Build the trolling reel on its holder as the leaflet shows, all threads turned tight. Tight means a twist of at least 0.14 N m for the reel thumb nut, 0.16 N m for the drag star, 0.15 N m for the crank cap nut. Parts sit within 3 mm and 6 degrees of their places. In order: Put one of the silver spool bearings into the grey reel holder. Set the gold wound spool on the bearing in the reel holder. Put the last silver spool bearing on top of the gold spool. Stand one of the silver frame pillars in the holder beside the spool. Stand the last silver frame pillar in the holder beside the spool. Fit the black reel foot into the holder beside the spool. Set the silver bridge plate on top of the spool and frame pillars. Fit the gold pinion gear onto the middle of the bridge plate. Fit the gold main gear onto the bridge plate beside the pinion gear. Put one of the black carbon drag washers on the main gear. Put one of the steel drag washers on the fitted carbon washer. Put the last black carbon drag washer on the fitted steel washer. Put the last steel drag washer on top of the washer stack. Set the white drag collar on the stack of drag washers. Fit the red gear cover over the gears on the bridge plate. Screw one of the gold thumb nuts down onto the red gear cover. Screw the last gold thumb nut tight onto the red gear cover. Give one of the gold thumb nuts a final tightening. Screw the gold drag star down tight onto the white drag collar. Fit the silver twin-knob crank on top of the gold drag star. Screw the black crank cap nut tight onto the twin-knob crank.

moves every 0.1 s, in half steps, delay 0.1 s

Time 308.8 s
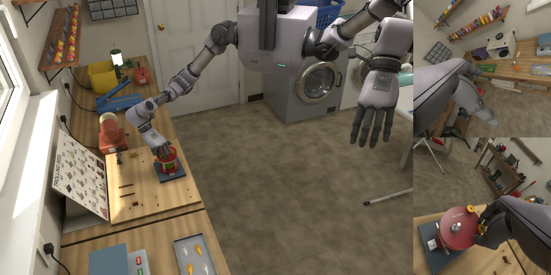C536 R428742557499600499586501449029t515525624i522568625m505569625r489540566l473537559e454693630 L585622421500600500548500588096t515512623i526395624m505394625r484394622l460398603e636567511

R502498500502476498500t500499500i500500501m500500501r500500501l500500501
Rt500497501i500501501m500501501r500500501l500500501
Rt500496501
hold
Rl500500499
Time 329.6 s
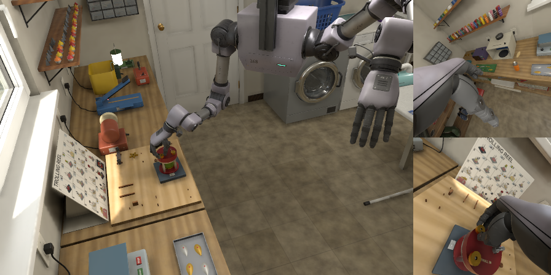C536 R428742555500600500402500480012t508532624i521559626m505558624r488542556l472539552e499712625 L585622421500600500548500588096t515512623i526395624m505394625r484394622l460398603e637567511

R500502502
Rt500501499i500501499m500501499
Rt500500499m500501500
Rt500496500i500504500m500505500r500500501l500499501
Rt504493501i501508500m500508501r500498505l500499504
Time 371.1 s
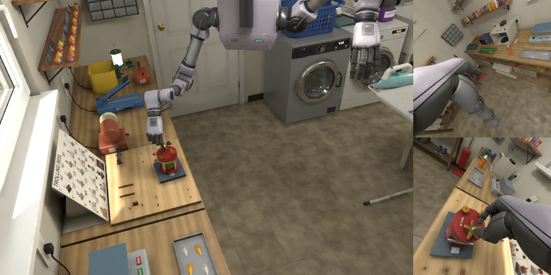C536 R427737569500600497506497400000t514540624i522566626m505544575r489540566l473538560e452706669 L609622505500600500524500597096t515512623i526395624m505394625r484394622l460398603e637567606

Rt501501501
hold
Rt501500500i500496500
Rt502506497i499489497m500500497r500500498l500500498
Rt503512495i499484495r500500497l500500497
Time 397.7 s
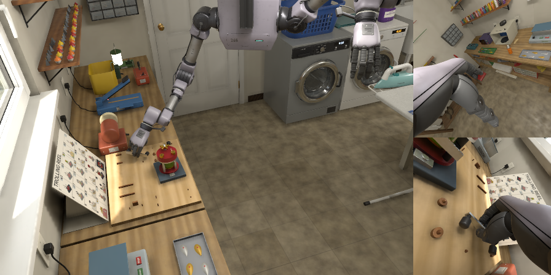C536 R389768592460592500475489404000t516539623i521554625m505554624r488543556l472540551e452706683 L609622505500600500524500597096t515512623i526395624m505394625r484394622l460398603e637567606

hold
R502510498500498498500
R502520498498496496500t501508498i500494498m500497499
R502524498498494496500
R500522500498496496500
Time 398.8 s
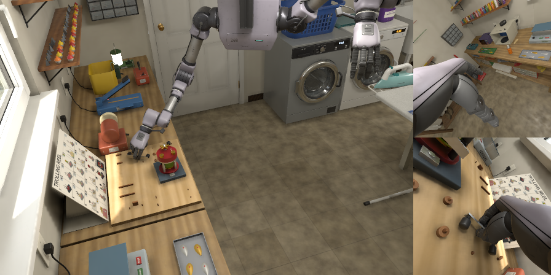C536 R389772591463593496478487403000t515539624i521553625m505553625r488543556l472540551e452706682 L609622505500600500524500597096t515512623i526395624m505394625r484394622l460398603e637567606

Rt500499500
Rm500501500
Rt500498500i500501500
Rt500498500i500502500m500501500
Rt500494500i501507500m500505499
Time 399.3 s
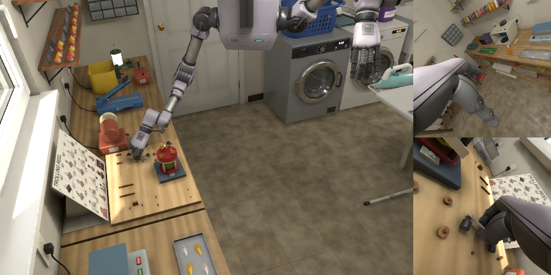C536 R389772591463593496478487403002t515538624i521554625m505555625r488543556l472540551e452706682 L609622505500600500524500597096t515512623i526395624m505394625r484394622l460398603e637567606

Rt500488501i501514500m500510500r500498505l500499504
Rt500484501i502517500m500509500r500499505l501497505
Rt501483502r500499505l501498506
Rt501484501i500502500r500499505l500499505
Rt502486501i500497500r500499505
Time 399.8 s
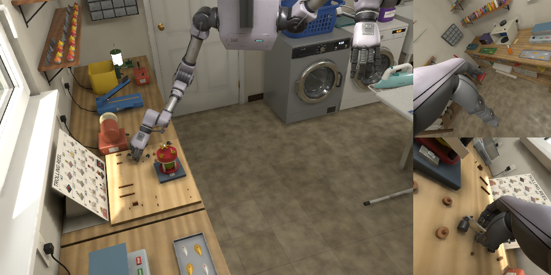C536 R389772591463593496478487403025t514529623i523571625m505566625r488541561l473537557e452706682 L609622505500600500524500597096t515512623i526395624m505394625r484394622l460398603e637567606

R503502506i500496500r500499504l500500502
R503490506t502490502
R500474504
R498454500t500502501
R500450500t499509500
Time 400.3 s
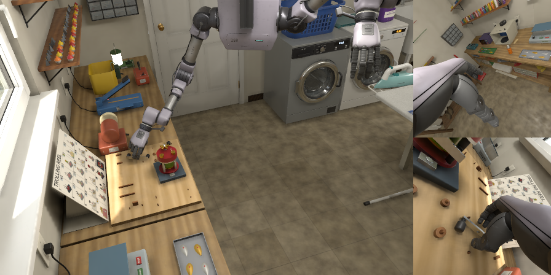C536 R389768591463593496478488403036t516516625i522567625m505566625r489540566l473537559e451706684 L609622505500600500524500597096t515512623i526395624m505394625r484394622l460398603e637567606

R500462500t499510500
R500476500t499507500i500500501
Rt500504500
hold
hold
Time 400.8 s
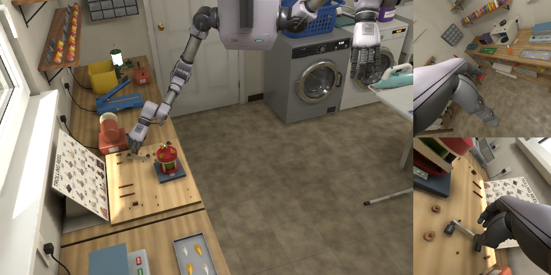C536 R389761591463593497478488403025t515527625i522567626m505566625r489540566l473537559e448704687 L609622505500600500524500597096t515512623i526395624m505394625r484394622l460398603e637567606

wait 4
Rt500499500i500502500
Rt500491501i501511502m500493496
Rt499477502i502524502m500479476
Rt500467499i503531499m500478460
Rt500471497i502525497m500488460
Rm500499476
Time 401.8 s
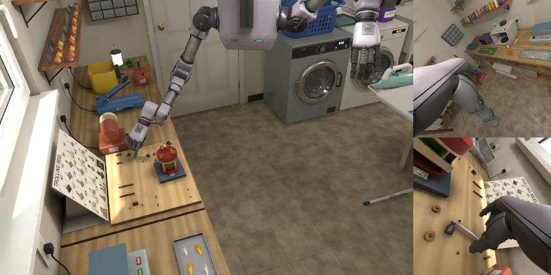C536 R389761591463593496478488403055t515499626i525597627m505543591r489540566l473537559e448704687 L609622505500600500524500597096t515512623i526395624m505394625r484394622l460398603e637567606

Rm500501490
hold
hold
R502498500500494502500t501506501i500499500
R504498502500488504500t500510501i499495500
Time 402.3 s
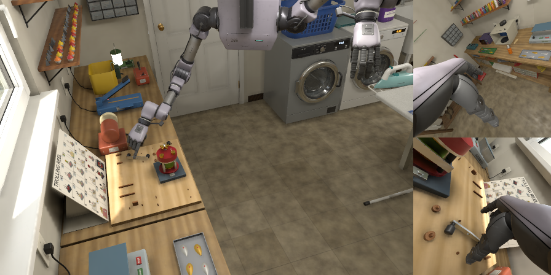C536 R390761591463593496478488403070t515488623i526603625m505543575r489540566l473537559e448704687 L609622505500600500524500597096t515512623i526395624m505394625r484394622l460398603e637567606

R504500503501482506500t500511501i499493500
R506500503501476508500t500511500i499493499
R508500503499470510500t500510500
R509500505499466510500t500511500i499495499
R509500505499466510500t500511500i499493500
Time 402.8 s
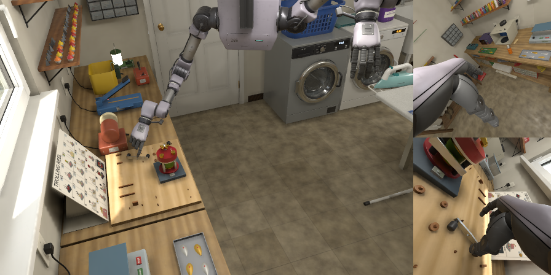C536 R391761592458590488501487401046t515506624i524591626m505543575r489540566l473537559e446703691 L609622505500600500524500597096t515512623i526395624m505394625r484394622l460398603e637567606

R509500505497466510500t500511500i499490500
R511500505495464509500t500510500i499490500
R509502505497466508500t500508500i499490500
R509502505497466508500i499490500
R509500505495464509500t501509498i499487498m500500498r500500499l500500499
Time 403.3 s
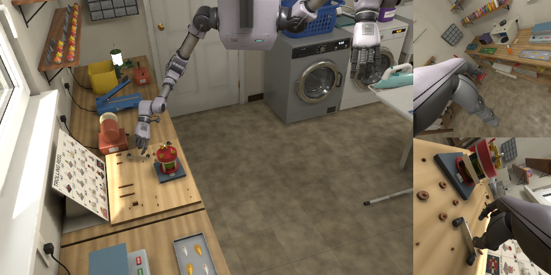C536 R394761592456585471534486407023t515521624i523576626m505543575r489540566l473537559e441698697 L609622505500600500524500597096t515512623i526395624m505394625r484394622l460398603e637567606

R507500507493464509500t500497500i500499500m500500499r500499500l500500501
R509502507493464509500t500499500i500500501r500500501l500500501
R509504505495466507500t501512498i499487497r500500499l500500499
R508504503493464507500t503532489i498468487m500500497r500500497l500500497
R506502503493464507500t499497501i500504500m500500501r500501500l500501500
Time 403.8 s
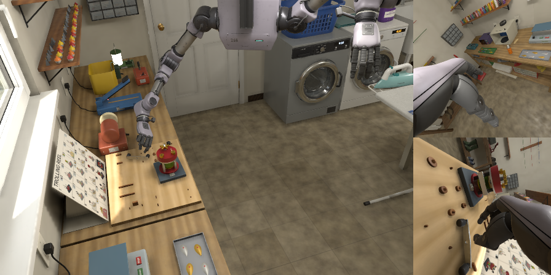C536 R396761593462579453563485424006t516531623i522560624m505543573r489540565l473538559e432691699 L609622505500600500524500597096t515512623i526395624m505394625r484394622l460398603e637567606

R507502505493464505500r500500501l500500501
R507504505490464503500
R506504503490464503500
R506506503491464505500
R506508503490466503500
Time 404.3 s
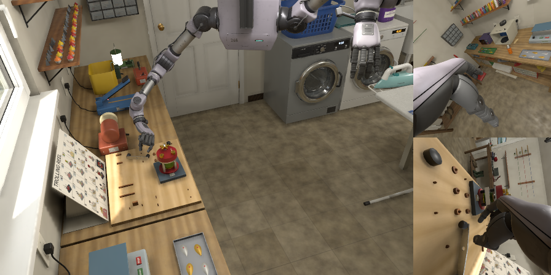C536 R399762594476573436585484450018t515523624i523570625m505543574r489540566l473538559e426687694 L609622505500600500524500597096t515512623i526395624m505394625r484394622l460398603e637567606

R506510503490470501500
R504510502492474501500
R504514502496480502500
R502514502498488502500
R502508502498494500500
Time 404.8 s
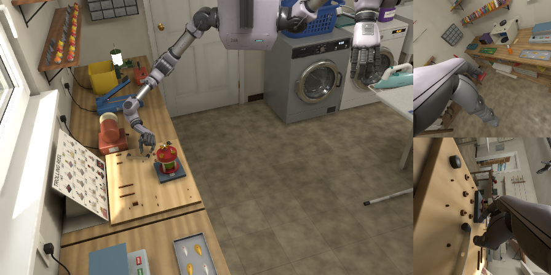C536 R401764594491567426595483473019t514523625i523570625m505543574r489540566l473538559e426689683 L609622505500600500524500597096t515512623i526395624m505394625r484394622l460398603e637567606

hold
hold
hold
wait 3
R498510498t501502500
R500520498t501508498i500495499m500500499
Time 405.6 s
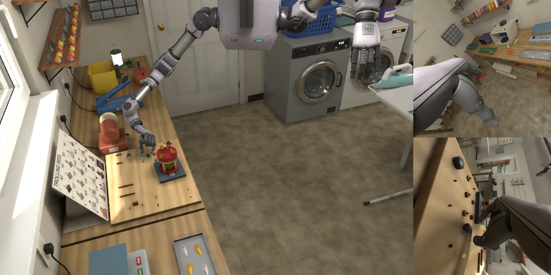C536 R401765594492567426595483475019t514523625i523570625m505543574r489540566l473538559e426689681 L609622505500600500524500597096t515512623i526395624m505394625r484394622l460398603e637567606

R502524496t500501500i500500501m500501500
R500524496t500498500i500500501m500501500
R500522496m500500501
R500520498m500499500
hold
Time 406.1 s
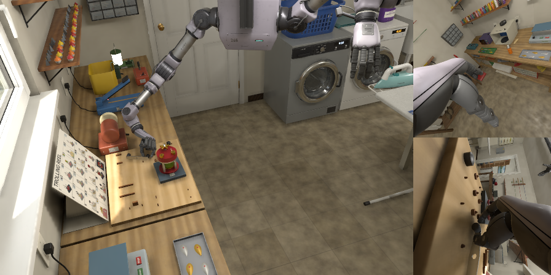C536 R401771593492566426595483475017t515524624i522569626m505544575r489540566l473538559e428691674 L609622505500600500524500597096t515512623i526395624m505394625r484394622l460398603e637567606

R500502500
R500502502
hold
Rt501501501i500497500
Rt501504501i500494500
Rt501504500i500494499
Rt501506500i499493500
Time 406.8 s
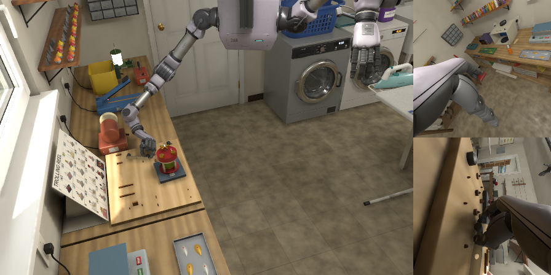C536 R400772593492567426595483475014t514525625i522566626m505543574r489540566l473538559e429691672 L609622505500600500524500597096t515512623i526395624m505394625r484394622l460398603e637567606

Rt501506500i500494500
Rt501505500i500495500
Rt501504499i500495498
Rt502512496i499487495m500500498r500500498l500500498
Rt502516495i499484494m500500497r500500497
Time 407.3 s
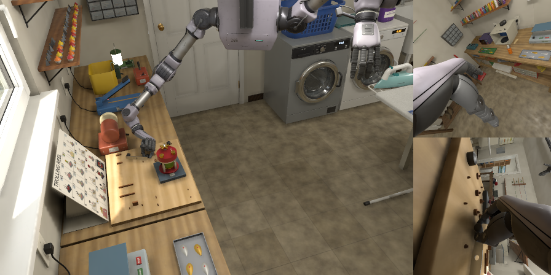C536 R401772593492567426595483475007t514530625i522560626m505543574r489540566l473538559e429691672 L609622505500600500524500597096t515512623i526395624m505394625r484394622l460398603e637567606

Rt501510497i499491497m500500497r500500497l500500497
Rm500500497r500500497
Rm500500497r500500497l500500498
Rt502510498m500500497r500500497l500500498
R500496500
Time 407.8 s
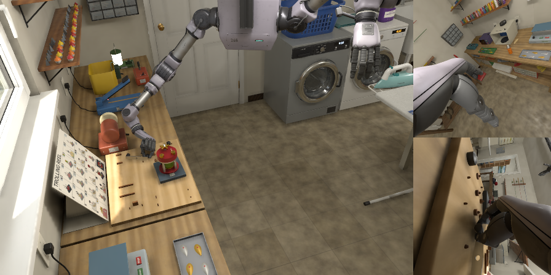C536 R401772593492567426595483475006t514530624i521559626m505543569r489540561l473538556e429691672 L609622505500600500524500597096t515512623i526395624m505394625r484394622l460398603e637567606

R500492500m500500497r500501497l500501498
R500486500
R500482498t502510497m500500497r500501498l500501498
R500482500
R500482500m500501498r500501499l500501498
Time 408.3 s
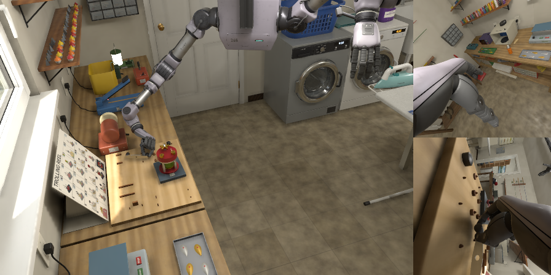C536 R401770593492567426595483475006t514530625i521559626m505543565r488541557l473539553e428691675 L609622505500600500524500597096t515512623i526395624m505394625r484394622l460398603e637567606

R500484500
R500488500
R500494500
hold
hold
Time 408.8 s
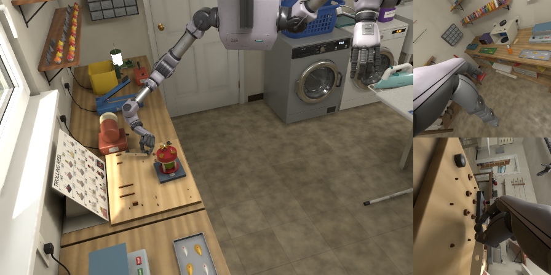C536 R401766593492567426595483475006t514530624i521559626m505544563r488542556l472540551e427690679 L609622505500600500524500597096t515512623i526395624m505394625r484394622l460398603e637567606

hold
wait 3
R500488500
R500474500502500500500
R500462498504502500500
R505454493506504499500
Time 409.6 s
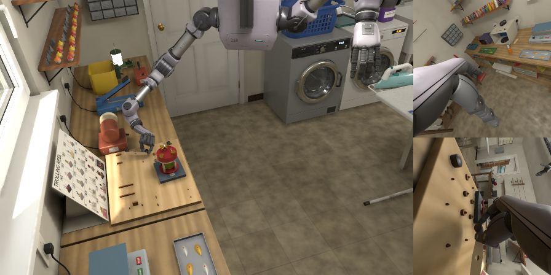C536 R401763593492567426595483475006t514530624i521559626m505544563r488542556l472540551e426689682 L609622505500600500524500597096t515512623i526395624m505394625r484394622l460398603e637567606

R511440489514510498500
R516434482520514498500
R521436477526516495500t502511497i499490496m500501499r500501500l500501500
R525442473527518493500t502513496i499488495
R525454471527520493500t503515495i499486494
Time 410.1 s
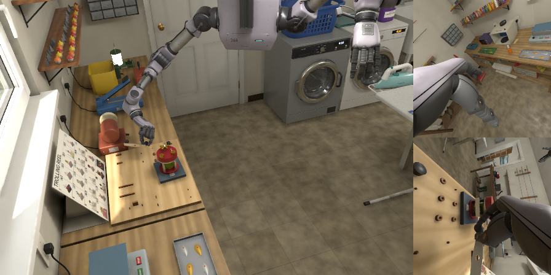C536 R404748590487578439592486463007t514530624i521559625m505545563r488542556l472540551e421682692 L609622505500600500524500597096t515512623i526395624m505394625r484394622l460398603e637567606

R525460471529522490500t503518495i499484494
R525464471529522488500t504519494i499482493
R521470471529522488500t504521493i499480492
R521476471529520488500t503514496i499486495r500500499
R523476471529520486500t503509498i499491497
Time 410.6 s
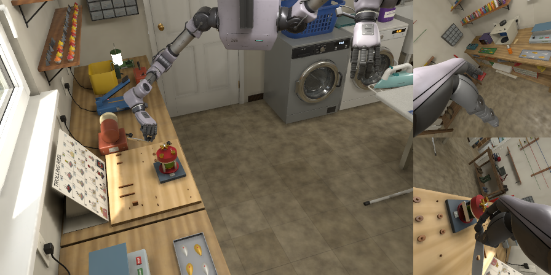C536 R410738583485592465582491443006t514531624i521558625m505545562r488543556l472540551e424686687 L609622505500600500524500597096t515512623i526395624m505394625r484394622l460398603e637567606

R523480471528522484500
R521482473528522484500
R521484473526520483500i499491497
R519486472526520483500
R521488471526520483500
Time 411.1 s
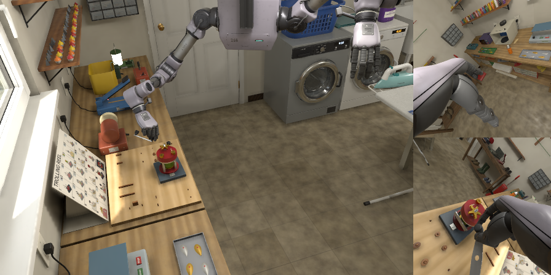C536 R416733577495600492568497427007t514530624i521559626m505545562r488543555l472540551e431693671 L609622505500600500524500597096t515512623i526395624m505394625r484394622l460398603e637567606

R521488473524520481500t502512497
R519490474524520479500t502511497
R517492474522520479500t502510497
R519494472521520477500
R519496474521520477500
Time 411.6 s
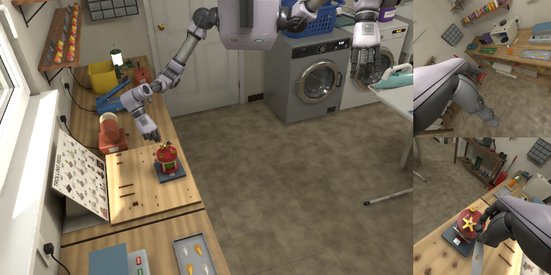C536 R422730570515598514553504415007t514530624i521559626m505545562r488543555l472540551e436693654 L609622505500600500524500597096t515512623i526395624m505394625r484394622l460398603e637567606

R519496474519520477500
R517498476519520477500
R517500476517522476500
R517502476517522474500
R518506480515518476500
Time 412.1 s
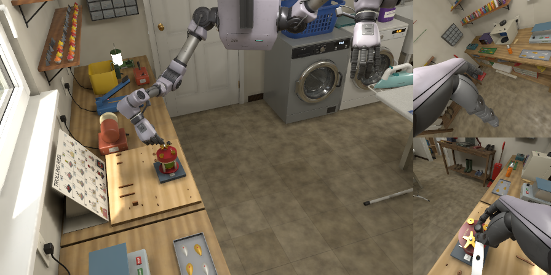C536 R428729564540588526537510408007t514530624i521559626m505545562r488543555l472540551e439690642 L609622505500600500524500597096t515512623i526395624m505394625r484394622l460398603e637567606

R516506480511516478500
R512508484510516481500
R508508487508512485500
R507510491505508489500
R505510493501506494500
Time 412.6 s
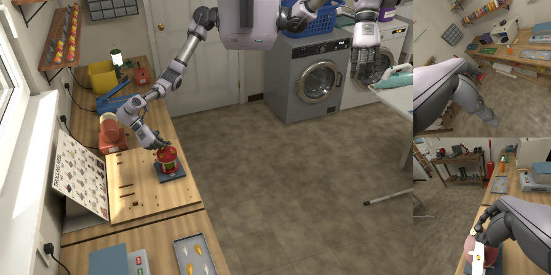C536 R433731559560575528526515405007t514530624i521559626m505545562r488543555l472540551e440686636 L609622505500600500524500597096t515512623i526395624m505394625r484394622l460398603e637567606

R504508498502504496500
hold
hold
hold
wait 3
R500504500502504502500
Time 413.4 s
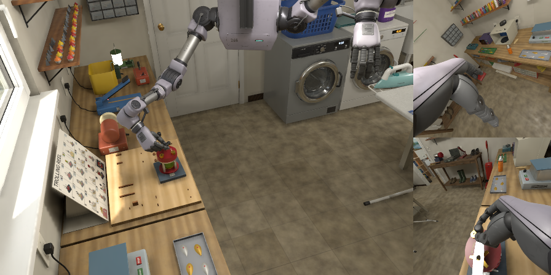C536 R434732558564572527523515404007t514530624i521559626m505545562r488543555l472540551e440686635 L609622505500600500524500597096t515512623i526395624m505394625r484394622l460398603e637567606

R502506500504508503500
R504504500502506502500
hold
hold
hold
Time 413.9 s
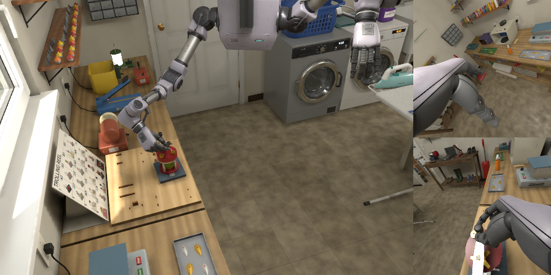C536 R434733558564573525519517403007t514530624i521559626m505545562r488543555l472540551e441688637 L609622505500600500524500597096t515512623i526395624m505394625r484394622l460398603e637567606

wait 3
R500502500
R500504500
R500506500
Rt504510498
R500504500
R500504500
